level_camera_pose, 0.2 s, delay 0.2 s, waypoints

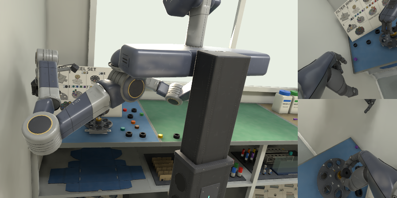R -195 512 1214, 0 100 -1, -85 0 -53, 24, tips 15 26 124, 24 64 125, 7 65 125, -10 42 56, -22 41 51. L -367 396 981, 0 100 0, 47 0 -88, 54, tips 15 1 124, 15 -94 125, 6 -43 75, -10 -40 66, -21 -39 59. Base. Camera 613, 4 32 95, 99 -11 0
R451628554500600499415500447024t500500500i500500500m500500500r500500500l500500500 L408599495500600500547500412054t500500500i500500500m500500500r500500500l500500500 B500500500

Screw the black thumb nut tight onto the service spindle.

R451629553500600500415500447009t502522493i498488496m500490496l501499501 L408599495500600500547500412055t500501500m500500499
